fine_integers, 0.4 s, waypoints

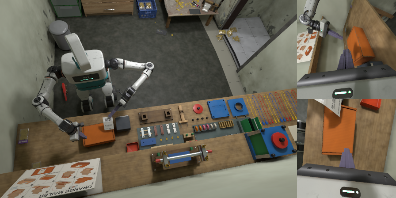R 612 -82 909, 18 25 -95, 98 -7 17, 0. L 487 134 931, 56 -77 -28, -42 3 -91, 0. Base. Camera 927 197 2326, -34 18 -92, 23 97 10
61228,-8220,90881,-22035,-21049,-4708,0,48746,13375,93119,-10991,21146,-17587,21,0,0,0

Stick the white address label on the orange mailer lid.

61186,-8127,90886,-22023,-21044,-4714,0,52520,4087,91821,-11229,20867,-17520,0,-1,-8,3
